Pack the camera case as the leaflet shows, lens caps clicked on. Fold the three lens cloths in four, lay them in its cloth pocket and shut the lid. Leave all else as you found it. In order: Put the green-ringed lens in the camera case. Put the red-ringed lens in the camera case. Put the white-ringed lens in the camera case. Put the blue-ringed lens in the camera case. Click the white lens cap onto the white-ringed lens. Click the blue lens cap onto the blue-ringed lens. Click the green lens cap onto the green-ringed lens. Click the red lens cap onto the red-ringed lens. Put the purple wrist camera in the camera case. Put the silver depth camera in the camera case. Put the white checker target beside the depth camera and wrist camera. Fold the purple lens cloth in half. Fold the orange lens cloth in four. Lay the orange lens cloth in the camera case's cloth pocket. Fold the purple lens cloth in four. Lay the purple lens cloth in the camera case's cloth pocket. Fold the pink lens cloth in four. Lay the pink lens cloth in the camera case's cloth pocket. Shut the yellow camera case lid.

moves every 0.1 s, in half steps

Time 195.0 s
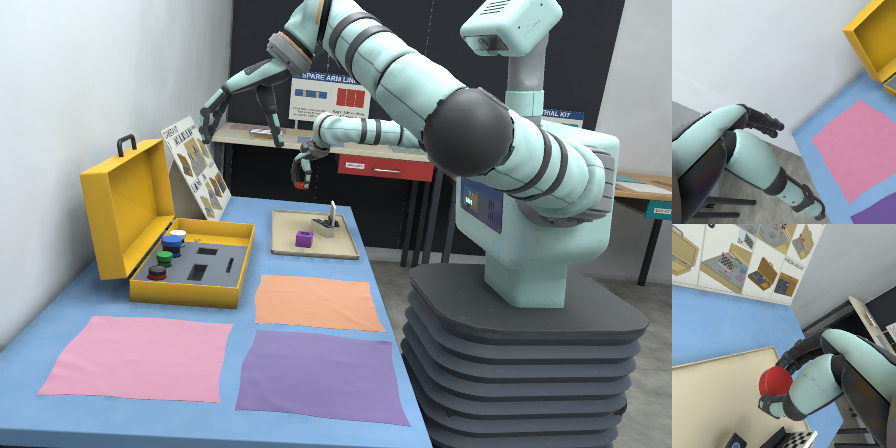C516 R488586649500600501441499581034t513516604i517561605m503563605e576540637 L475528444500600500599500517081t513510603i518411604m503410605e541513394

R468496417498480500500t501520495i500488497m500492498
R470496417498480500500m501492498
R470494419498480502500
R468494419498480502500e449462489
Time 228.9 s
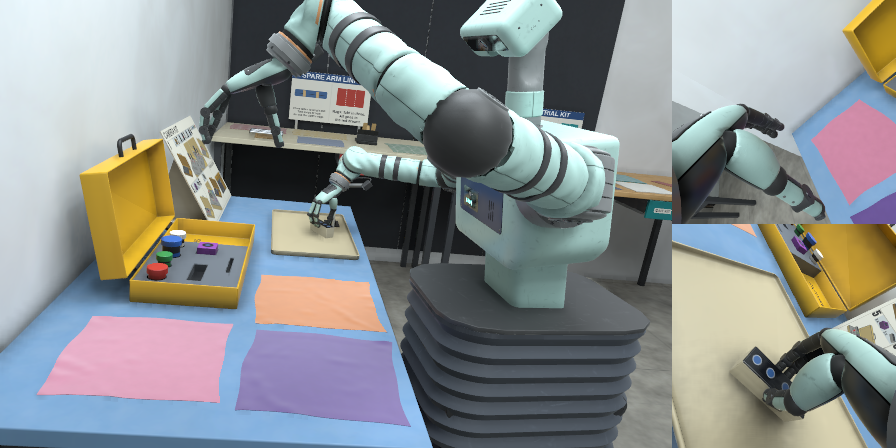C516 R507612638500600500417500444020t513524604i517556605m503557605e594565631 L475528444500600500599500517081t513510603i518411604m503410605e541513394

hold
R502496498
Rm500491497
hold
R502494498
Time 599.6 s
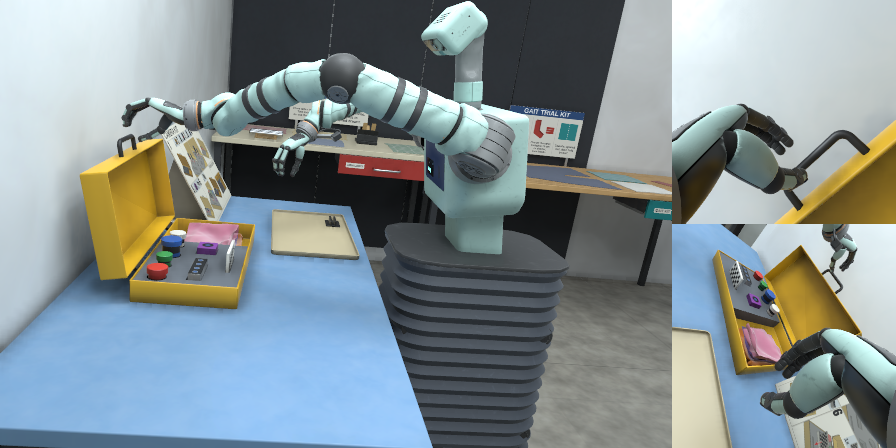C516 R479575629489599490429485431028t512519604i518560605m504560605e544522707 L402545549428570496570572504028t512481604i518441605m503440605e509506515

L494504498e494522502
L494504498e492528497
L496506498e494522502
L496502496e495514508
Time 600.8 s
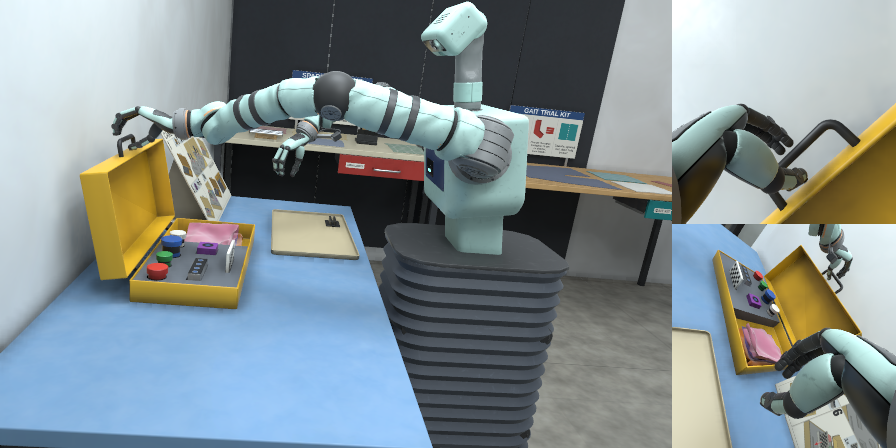C516 R479575629489599490429485431028t512519604i518560605m504560605e544522707 L396550549428570496570572504028t512481604i518441605m503440605e507514517

hold
L502498498t500496500i500503500m500504500
Lt500494500i500504500m500505500
L502498498m500505500
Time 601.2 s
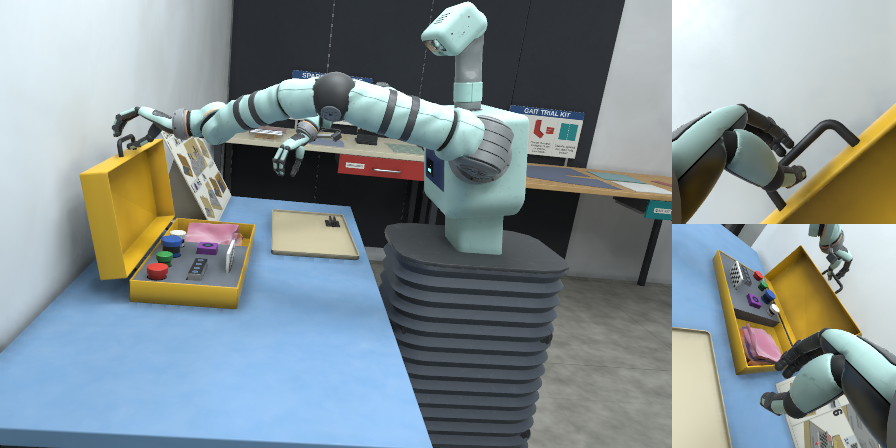C516 R479575629489599490429485431028t512519604i518560605m504560605e544522707 L396550549428570496570572504022t513478604i518443605m503443605e507514518

Lt500495500i500504500m500505500
Lt500496500i500504500m500505500
Lt500496500i500504500m500505500
Lt500496500i500504500m500505500
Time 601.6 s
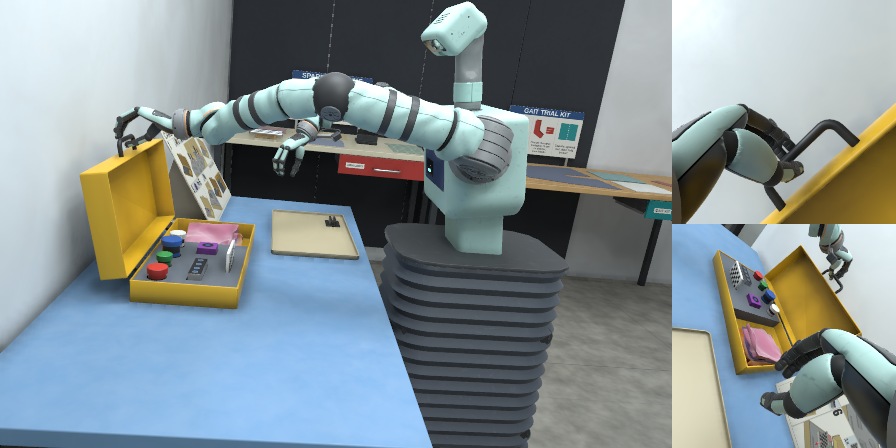C516 R479575629489599490429485431028t512519604i518560605m504560605e544522707 L396550549428570496570572504010t513472604i518448605m503450605e507514518

Lt500496500i500504500m500505500
Lt500495500i500504500m500505500
Lt500501500i500504500m500500499
Li500505500m500500499
Lt501491497i500503498m501504498
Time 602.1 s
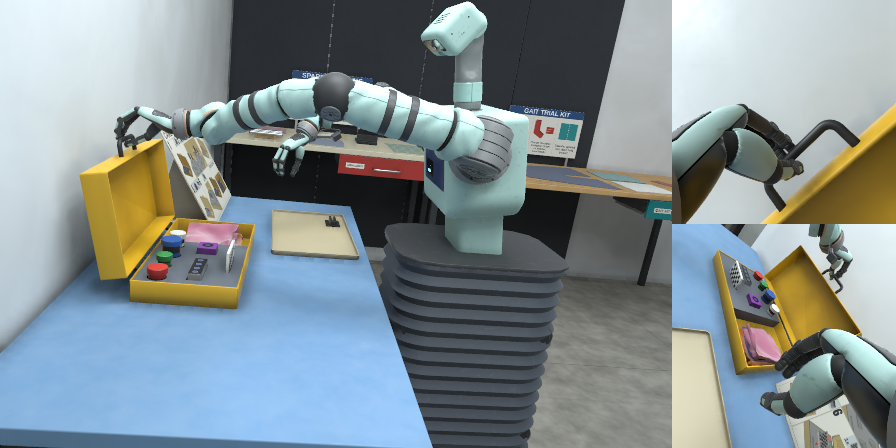C516 R479575629489599490429485431028t512519604i518560605m504560605e544522707 L396550549428570496570572504007t513472605i518452606m503451605e507514518

Lt501484495i499507497m501507498
Lt502479492i499511495m501508497
hold
Lm500508497
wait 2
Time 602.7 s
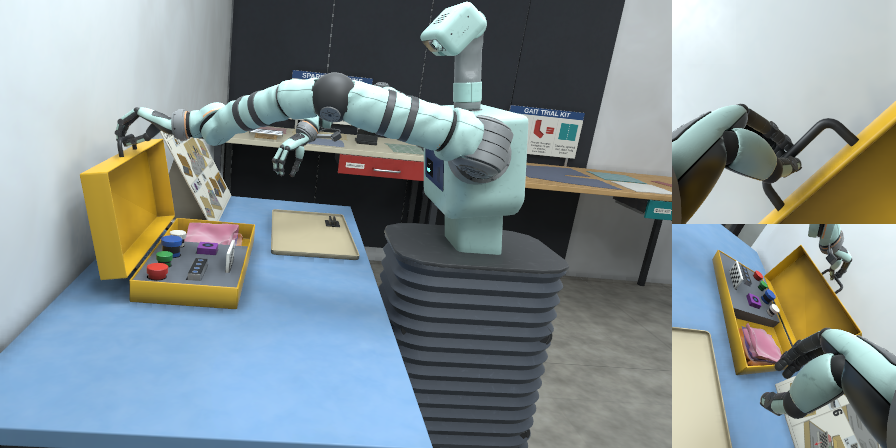C516 R479575629489599490429485431028t512519604i518560605m504560605e544522707 L396551549428570496570572504001t513468604i517454605m504454606e507514518

hold
hold
L506492496
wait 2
L510492499
L514490499
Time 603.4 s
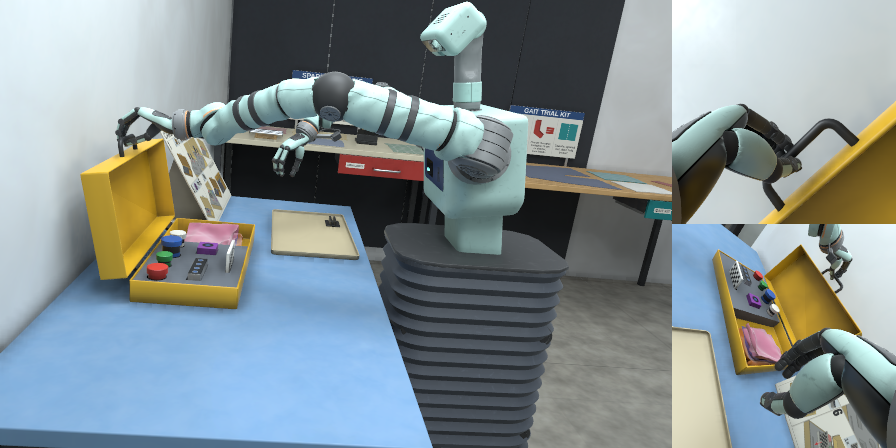C516 R479575629489599490429485431028t512519604i518560605m504560605e544522707 L396550550428570496570572504001t513468604i517454605m504454606e507514517

L518490497
L522490498
L526490500
L530490500
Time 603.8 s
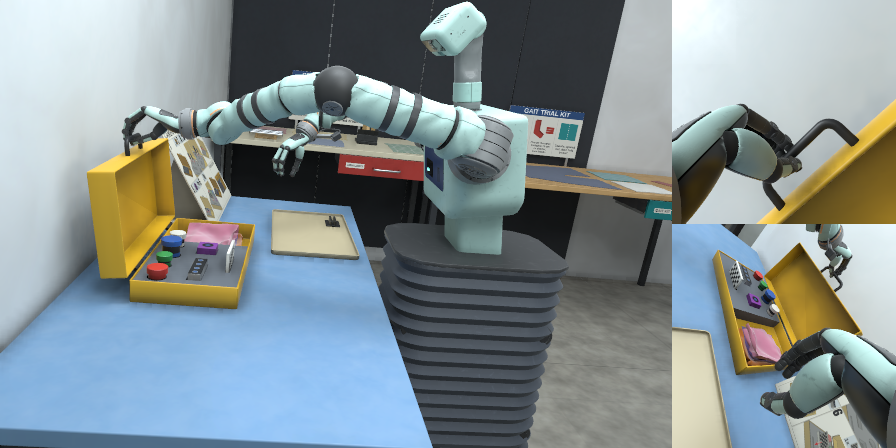C516 R479575629489599490429485431028t512519604i518560605m504560605e545522707 L399550550428570496569572504002t513468604i517454605m504454606e508511514

L530490498500500498500e505482492
L530488498e506478494
L532488500
L532490500i500508497m500507496
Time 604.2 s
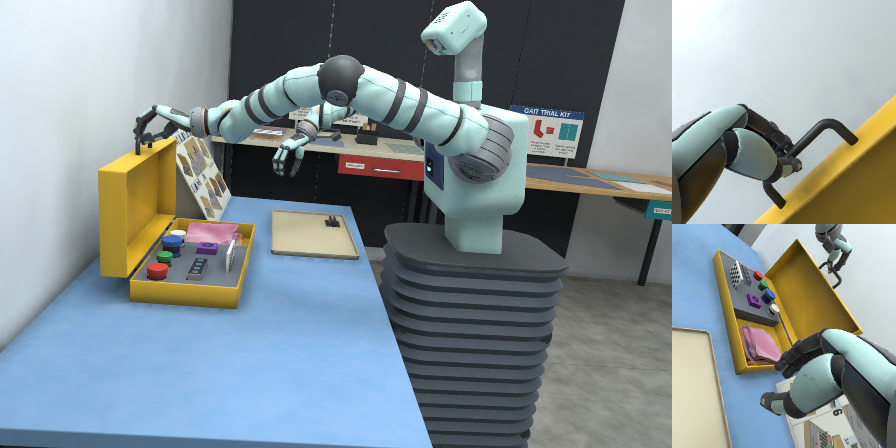C516 R479575629489599490429485431028t512519604i518560605m504560605e544522707 L406549550429570496570571504001t513469604i517454604m504455606e510506511

L532490498
L532492500
L532492500500500498500
L532492500
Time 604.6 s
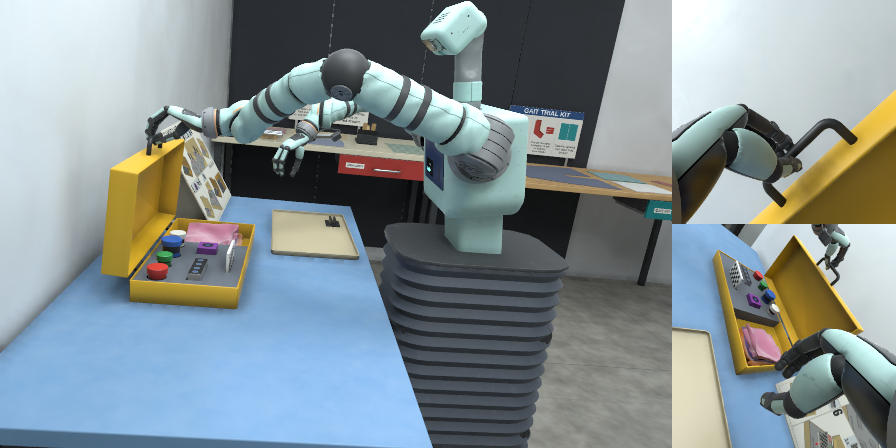C516 R479575629489599490429485431028t512519604i518560605m504560605e545522707 L411548550429570496570571504001t513469604i518455605m503455605e511503507

L532492500
L532494500e504490496
L532494500e504488500
R504496498 L532494500500500498500
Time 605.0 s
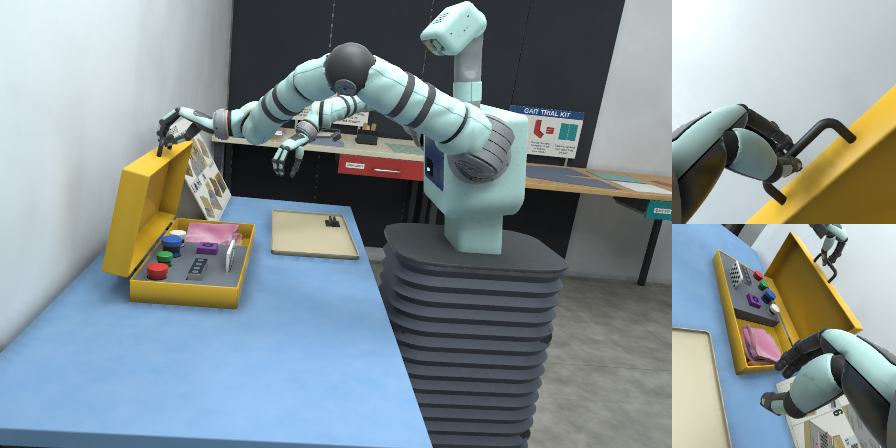C516 R479575629489599490429485431028t512519604i518560605m504560605e545522707 L417549551429571496570571504001t513469604i518455604m503455605e513500505

L532496500
L532496500
L532496500500498498500
L532498500
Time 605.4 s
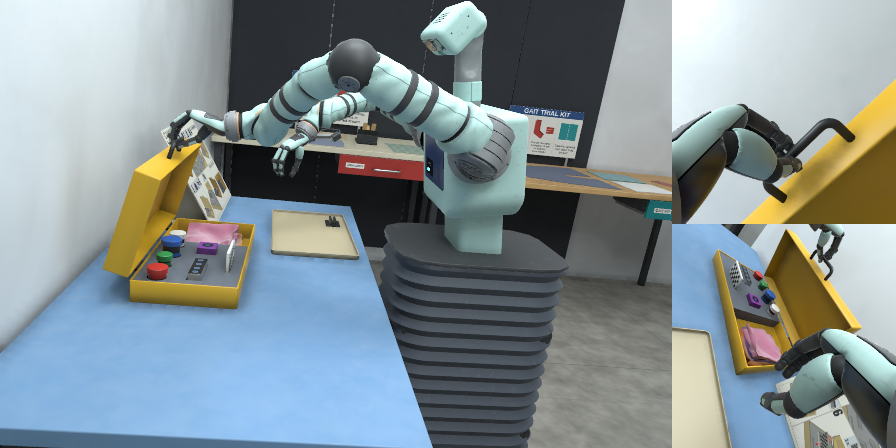C516 R478575629489599490429485431028t512519604i518560605m504560605e544522707 L424549551430571496571570504001t513469604i518455604m503455605e514499503

L532498500
L532498500
L532500500e502496500
L532500500500500498500e502496500
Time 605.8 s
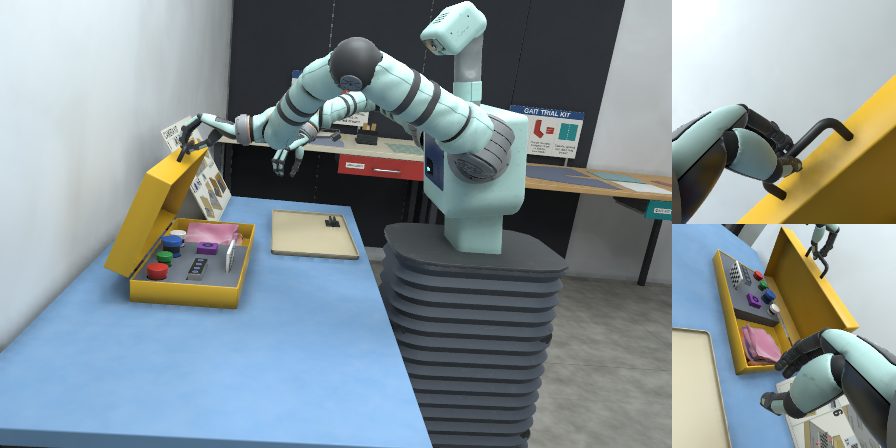C516 R478575629489599490429485431028t512519604i518560605m504560605e544522707 L429551551430572496571570504001t513469604i518455604m503456605e515498501

L532500500e502498496
L530500500e500500500
L526500500i499506497m501506496e500500500
L524498500e500500500
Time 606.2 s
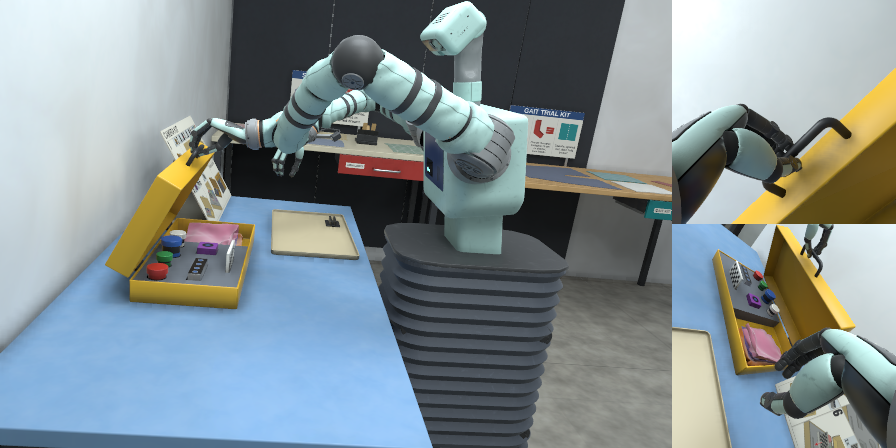C516 R478575629489599490429485431028t512519604i518560605m504560605e544522707 L435553552431572496572569504000t513468604i518455604m503456605e515498500

L520498499
L516496499
hold
hold
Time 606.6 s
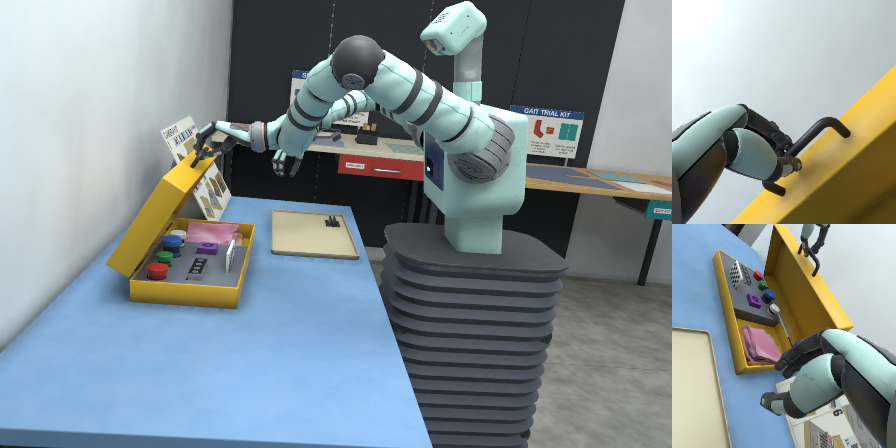C516 R478575629489599490429485431028t512519604i518560605m504560605e544522707 L437554552431572496572569504000t513468604i518455604m504456604e516498500

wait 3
L510494499
L514496499502500498500e497514492
L516498499e495522486
L520502499
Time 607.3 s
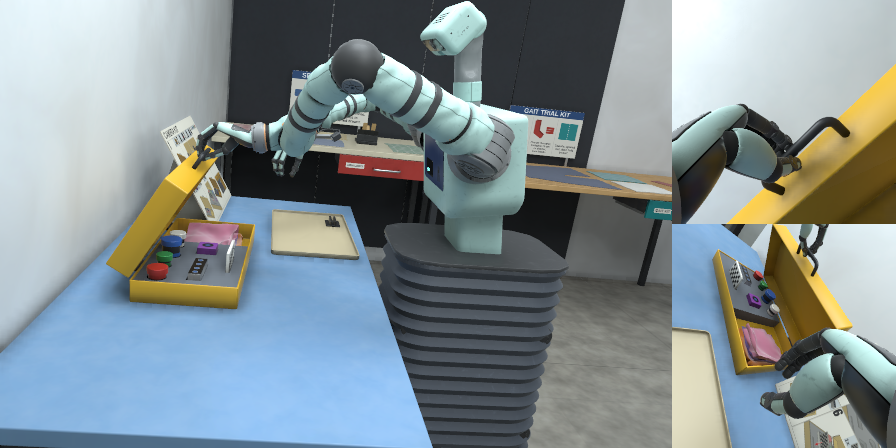C516 R478575629489599490429485431028t512519604i518560605m504560605e544522707 L438555552431573496573569505000t513467604i518455604m504456604e515500498

L524504500
L526506500
L526508500500502498500
L526508500
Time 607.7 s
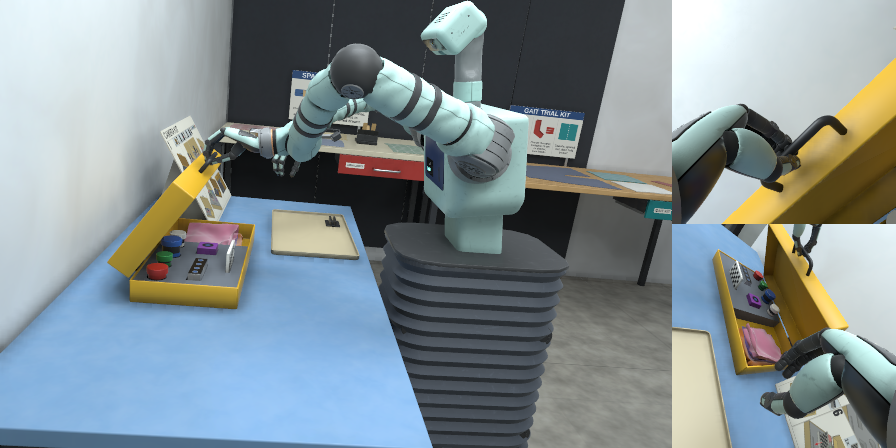C516 R479575629489599490429485431028t512519604i518560605m504560605e544522707 L442557552432573497573568504000t513465603i518455604m504456604e515501496

L526508500
L528510500
L528510500
L526510500
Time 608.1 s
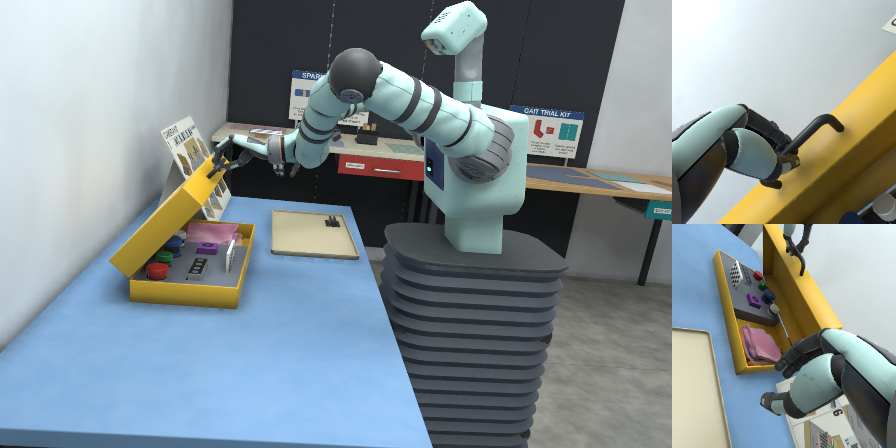C516 R479575629489599490429485431028t512519604i518560605m504560605e544522707 L447561552432573497573568504000t513464603i518455604m504456604e515503495

L524510500500498498500e495522492
L524510500e495530486
L524510500e495528490
Re494506500 L524512500e495526492
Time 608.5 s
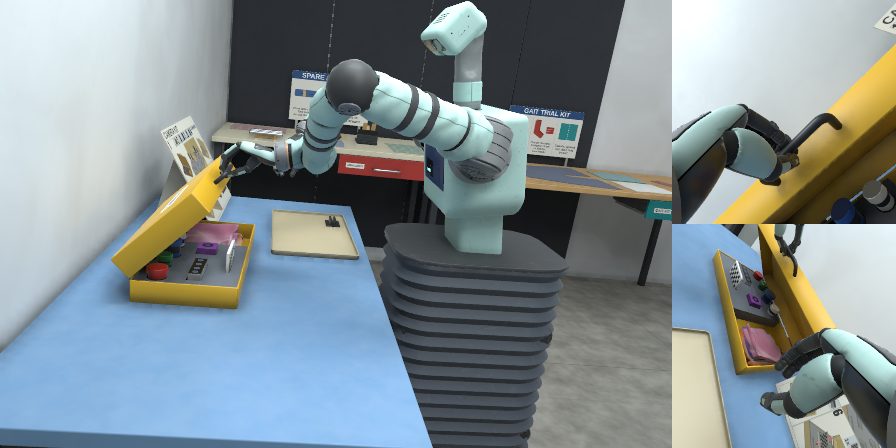C516 R479575629489599490429485431028t512519604i518560605m504560605e544522707 L451564553433574496574567504000t513464603i518455604m504457603e514509493

L524512500e497526490
L522512500e497524490
L524514500500502498500e497530492
L524514500t502488495i499507497m500506497
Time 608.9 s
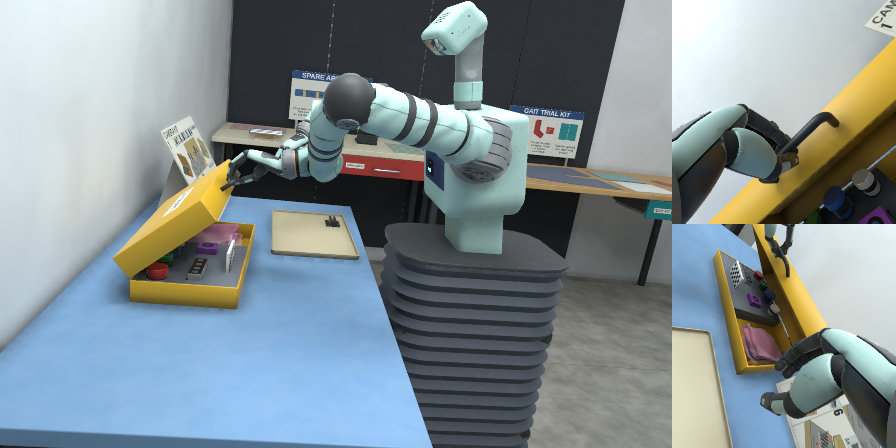C516 R479576629489599490429485431028t512519604i518560605m504560605e544522707 L455568553433574497574567504000t513463603i518455604m504457603e513515491

L520514499
L520514499e496534496
L522516500e499540490
L520516499e498536494
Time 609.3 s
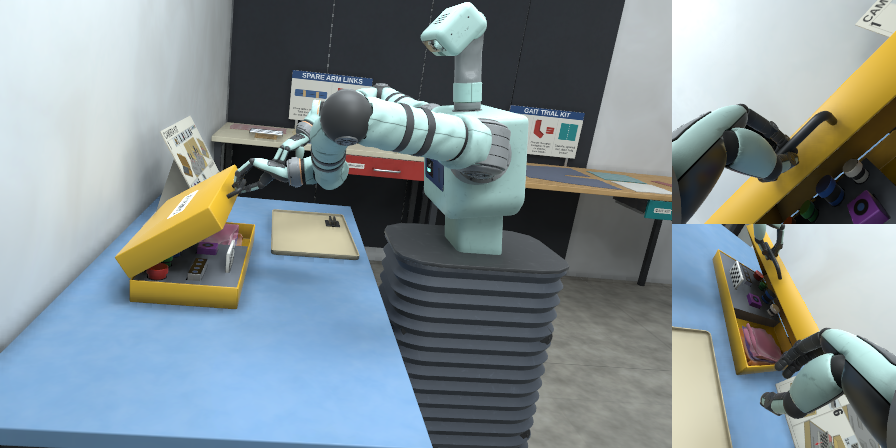C516 R479575629489599490429485431028t512519604i518560605m504560605e544522707 L459573553433575497574567504000t514462603i517455604m504458603e512521489

L518516499t501487494i500509496e498530498
L520518499500500498500e500534494
L516514499i499508497e500528498
L514510499e500526500
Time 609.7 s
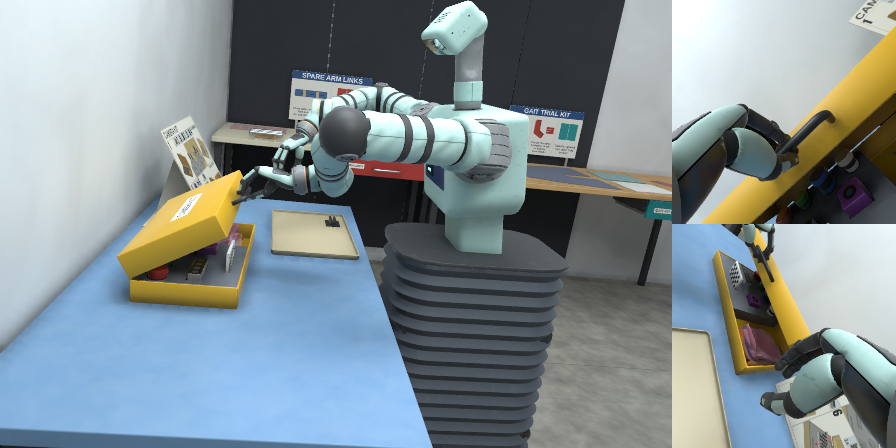C516 R479575629489599490429485431028t512519604i518560605m504560605e544522707 L462577553434575497575566504000t514462603i518455604m504458603e512528488

L510508499t501488495e502530496
L508504499
Lm500502499
Lt502487494i500509496
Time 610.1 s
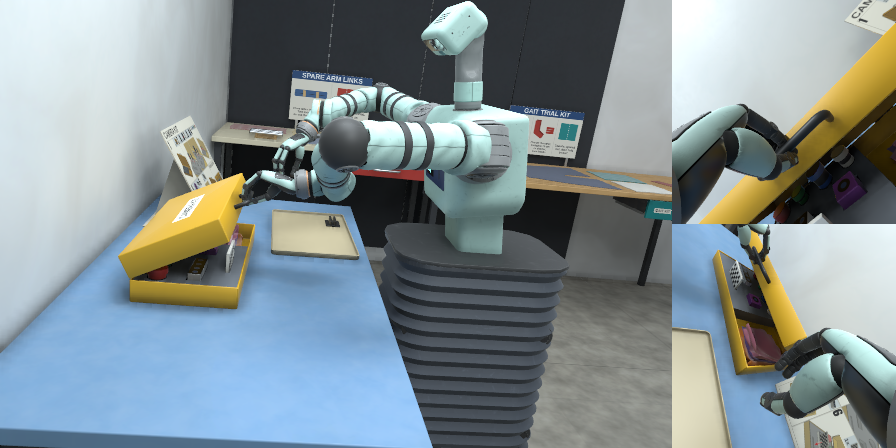C516 R479575629489599490429485431028t512519604i518560605m504560605e544522707 L463579553434575497575566504000t513462603i517455604m504459603e513532487

hold
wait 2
L504498498
L504502498
L506504498e502518498
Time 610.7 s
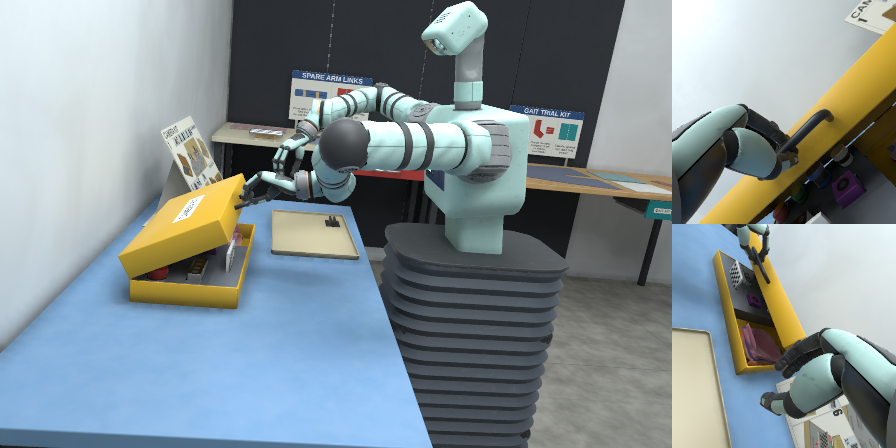C516 R479575629489599490429485431028t512519604i518560605m504560605e544522707 L463580553434575497575566504000t513462602i518455604m504458603e513532487

L506508498e502524498
L508514499e502528498
L508514499e504530498
L506514498e504524500
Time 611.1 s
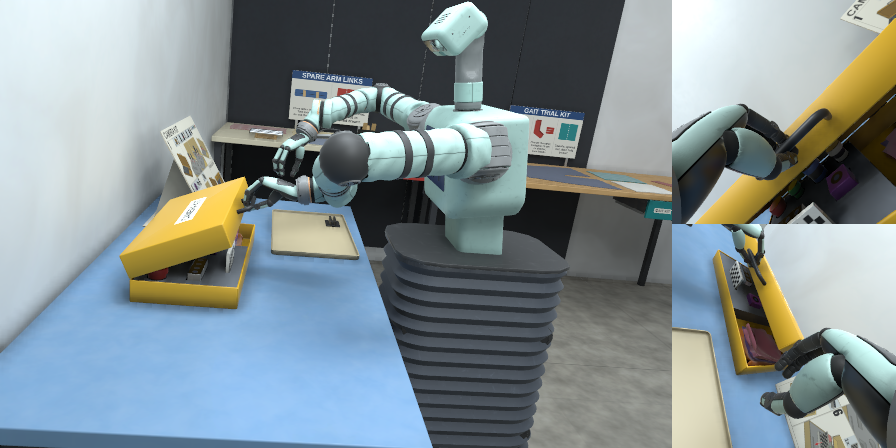C516 R479575629489599490429485431028t512519604i518560605m504560605e544522707 L465583553434575497575566504000t513461602i518455604m504458603e513538486

L506520498e500516504
L508520499e500514506
L510518499e500514504
L508514499e502516502
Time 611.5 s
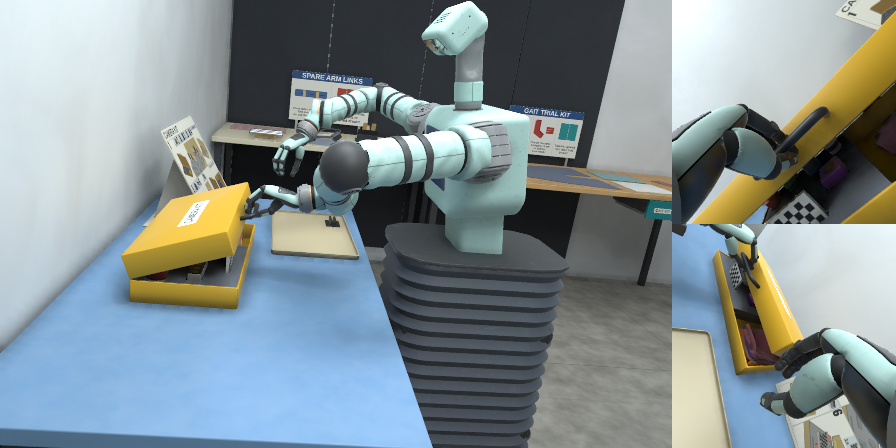C516 R479575629489599490429485431028t512519604i518560605m504560605e544522707 L466587553434575497575566504000t513461602i518455604m504458603e514542486

L506508498
hold
hold
Lt502490495i499507497m500502499
L502498498t500498499i499502500m500499501
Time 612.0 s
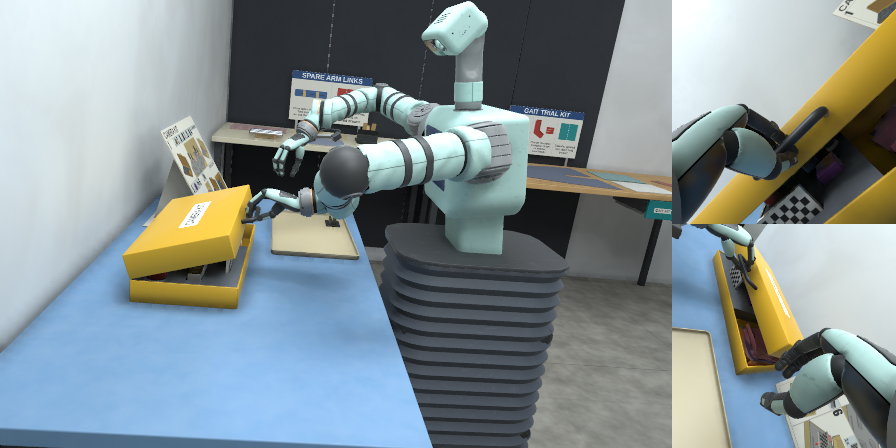C516 R479575629489599490429485431028t512519604i518560605m504560605e544522707 L466589553434575497575566504000t513461602i518455604m504458603e514544486

L504500498t500504501i500498501m500498502
L504502498
L504502498
L504502498t500495498i500503499m500501499
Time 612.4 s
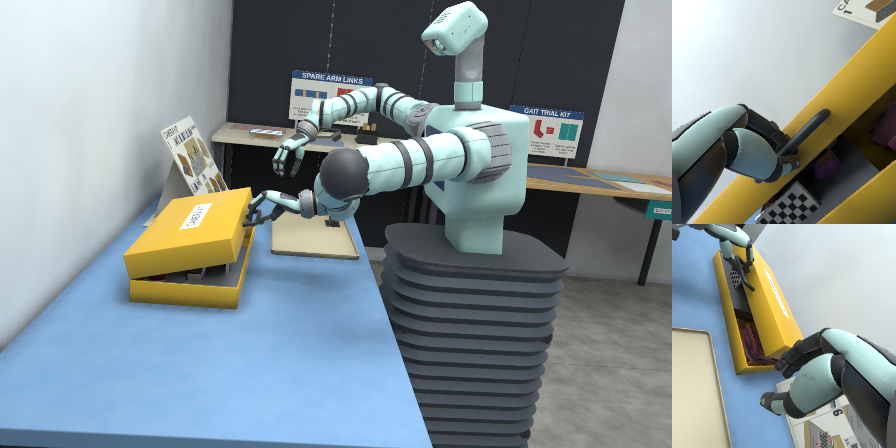C516 R479575629489599490429485431028t512519604i518560605m504560605e544522707 L467590553434575497575566504000t513466603i518454605m504457605e514545486

L506504498t501488495i499507497m500503498e504514498
L506506498t502484494i499510496m500504498e506522496
L506508498t501491497i499505498m500502499e506520496
L506508498t500501500i500499500m500499500e504516498
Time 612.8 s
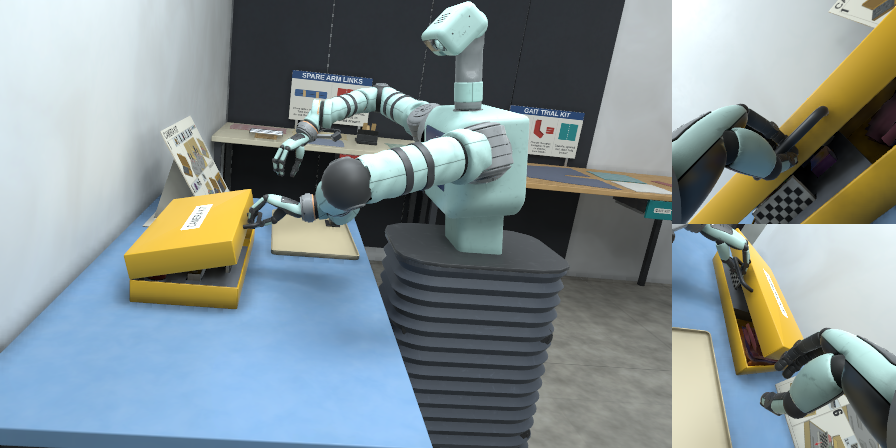C516 R479575629489599490429485431028t512519604i518560605m504560605e544522707 L468592553434575497575566504000t513462602i518455604m504458604e515549485

L504506498t500503501i500498501m500499501
L504506498i500499500
L506506500t500499500i500501500
L506508500t500492497i500506498m500502499
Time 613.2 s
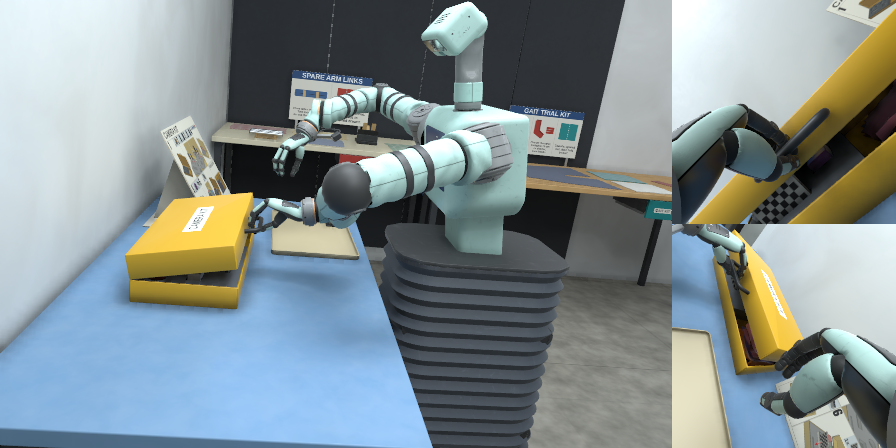C516 R479575629489599490429485431028t512519604i518560605m504560605e544522707 L468595554434575497575566504000t513465603i518454605m504457605e516551485

L504506498t501485493i499510496m500505497
L504506498t502485494
L506508498t501495499i500502499m500501500
L506508498t500502501i500498501m500498501
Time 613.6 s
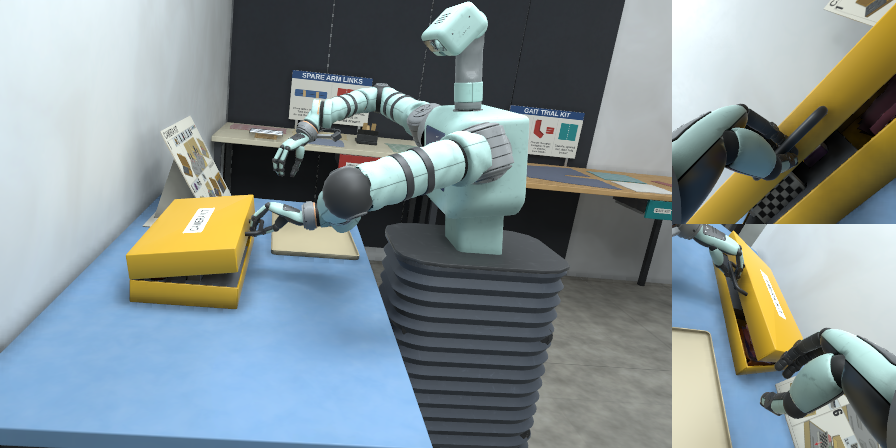C516 R479575629489599490429485431028t512519604i518560605m504560605e544522707 L469597554434575497575566504000t513463603i518455604m503458604e516553486

L504506498
L504506498
L504506498t500499499i500501499m500501500
L504506498t501491497i500506498m500503499
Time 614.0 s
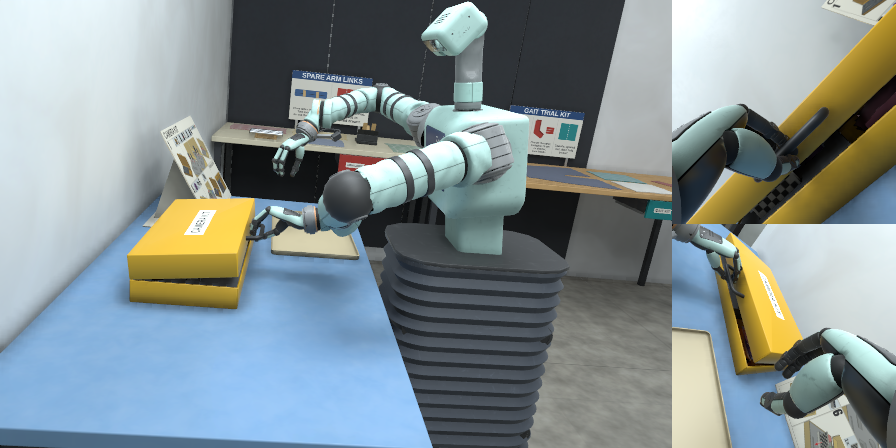C516 R479575629489599490429485431028t512519604i518560605m504560605e544522707 L469599554434575497575566504000t513465603i518455605m503457605e517554486

L504508498t502484493i499510495m501505497
L504508498t502485494i499509496
L504506498t501495498i500503499m500501500
L504506500t500502500i501499500m499498501
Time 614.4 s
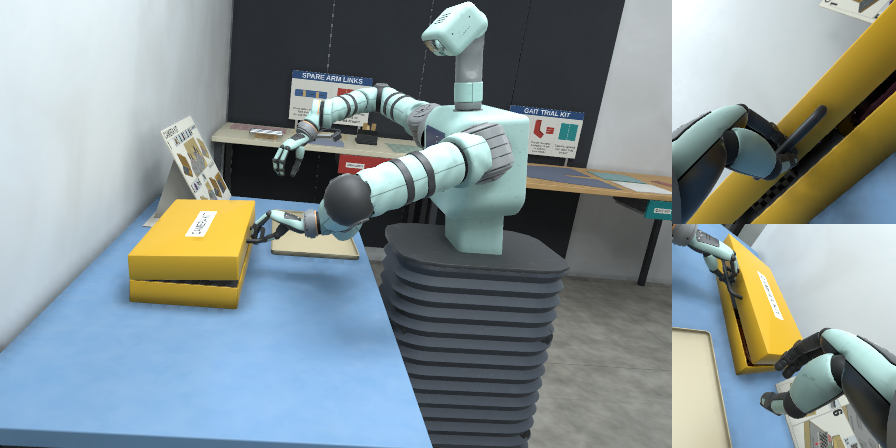C516 R479575629489599490429485431028t512519604i518560605m504560605e544522707 L470601554434575497575566504000t513463603i517455604m504458604e517556486

L504506500i501499500e508516499
L504506498i500499500m500499500
L504508498t500498500i500501500
L504508498t501491497i499505498m500503499
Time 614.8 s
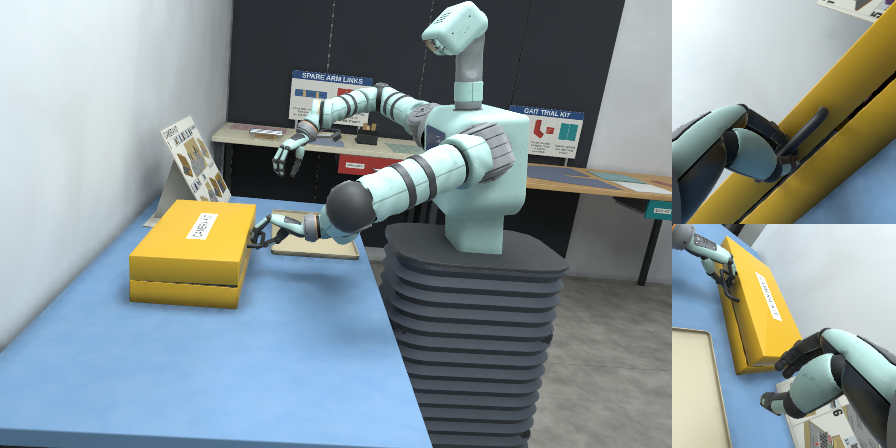C516 R479575629489599490429485431028t512519604i518560605m504560605e544522707 L470604554434575497575566504000t513465603i518455604m503457604e518559486

L504506498t502484494i499509496m500505498
L502506498i499509496
L502508498t501495498i500503499m500501499
L502508498t500502501i500498501m500498501
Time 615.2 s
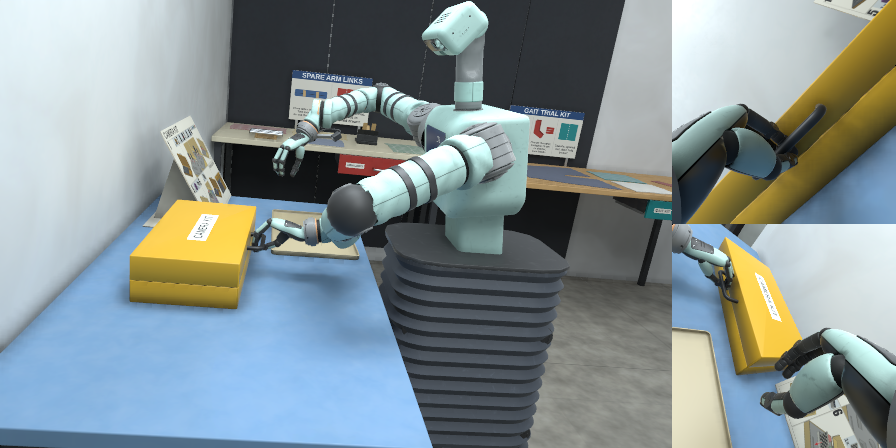C516 R479575629489599490429485431028t512519604i518560605m504560605e544522707 L471606554434575497575566504000t512462603i517456604m503459604e519560486

L502508498
L502506498t500501500
L502504500i500501500
L504502500t501492497i500506498m501503499
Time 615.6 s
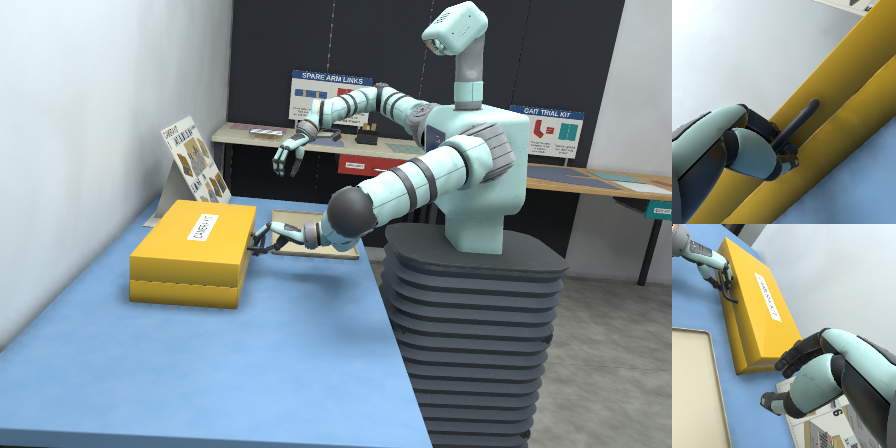C516 R479575629489599490429485431028t512519604i518560605m504560605e544522707 L471608554434575497575566504000t512464603i518454605m503457605e519561487

L504502498t502486494i500510496m501505498
L502500498t501490496i500507497m500503498
Lt499500500i500501500m500499500
Lt500503501i499499500
hold
Lt500501500
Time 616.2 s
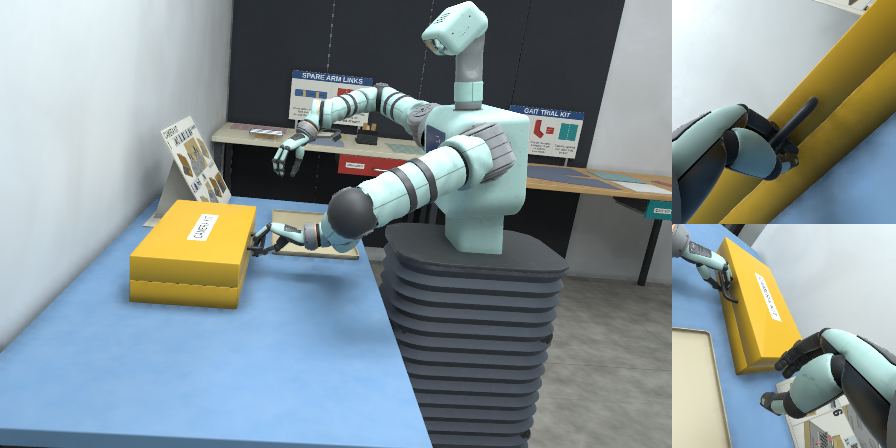C516 R479575629489599490429485431028t512519604i518560605m504560605e544522707 L471608554434575497575566504000t513463603i518454605m504457605e519562487

hold
Lt499500500i500501500
L500500500
hold
Li500502500
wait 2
L502496498i499501499
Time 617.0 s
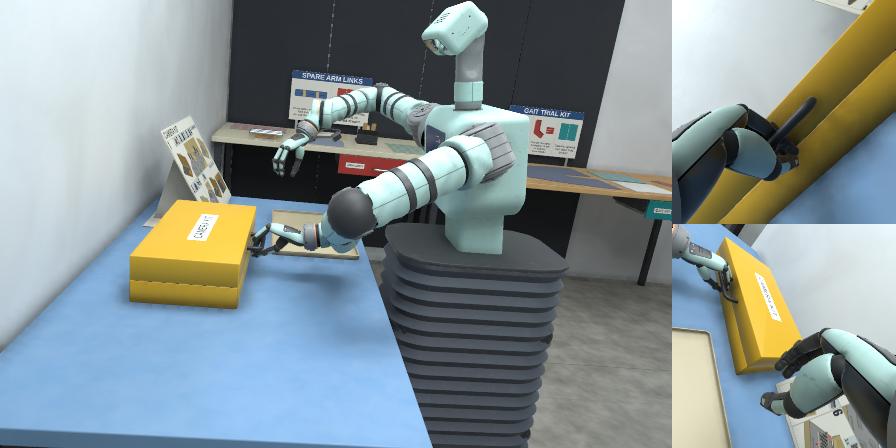C516 R479575629489599490429485431028t512519604i518560605m504560605e544522707 L470609554434575497575566504000t512464603i518454605m504457605e519562487

L502494498t499505501i500497500m500496501
L504492498t499512501i500491500m500489500
L504490498t500516501i500488500m500487500
L504490498m500488500
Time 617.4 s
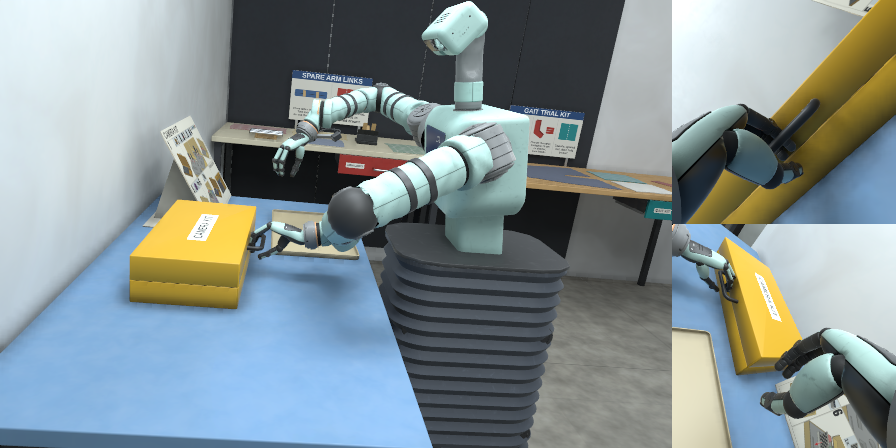C516 R479575629489599490429485431028t512519604i518560605m504560605e544522707 L471608554434575497575566504016t512476604i518445605m504448604e519562487

L504492500
L502492500t501502500i500498500m500492501
L502492498t501501500m500492501
L502490498
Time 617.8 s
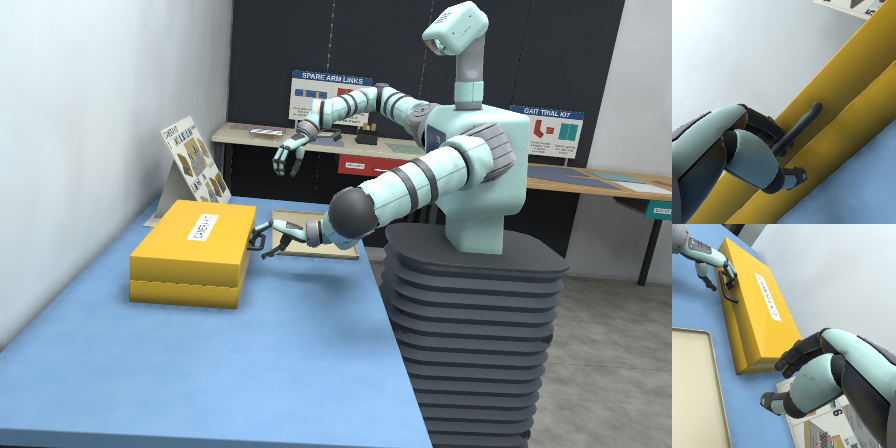C516 R479575629489599490429485431028t512519604i518560605m504560605e544522707 L472607554434575497575566504024t513480604i518442605m504444604e519562486

L502490498m499493502
L502490498m499493502e494492502
L504490498e496492502
L508488499e500496498
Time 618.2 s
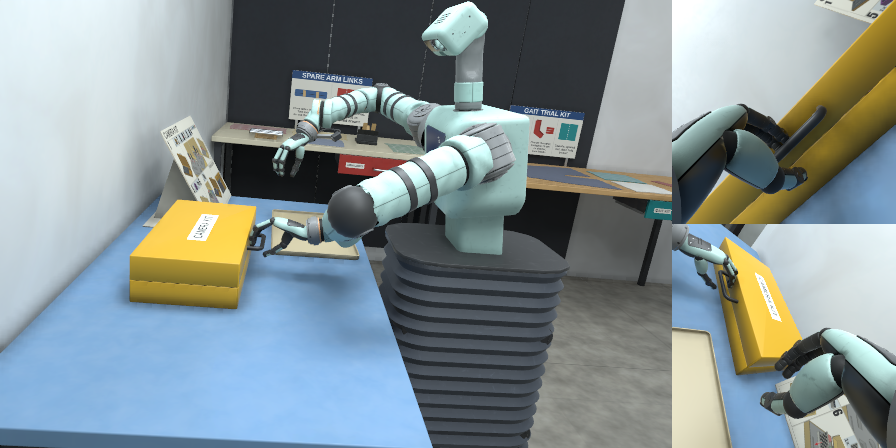C516 R479575629489599490429485431028t512519604i518560605m504560605e544522707 L472605554434575497575566504027t513480604i518442605m503439606e519561486

L510484499e500496496
L514482499m500499500
L518478499m501503499
L522474500m501504499
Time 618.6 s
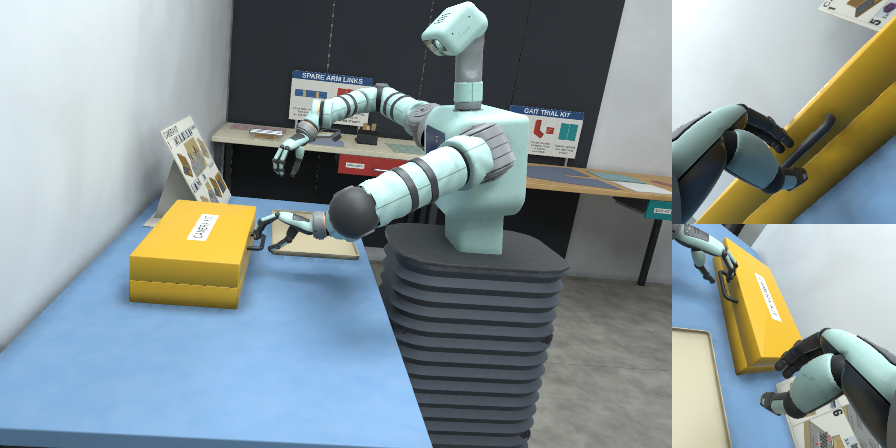C516 R479575629489599490429485431028t512519604i518560605m504560605e544522707 L475602554434575497575566504028t513480604i518442605m503438606e520561485

L526472500
L526472500m500502500
L524474500e502500498
L514482499
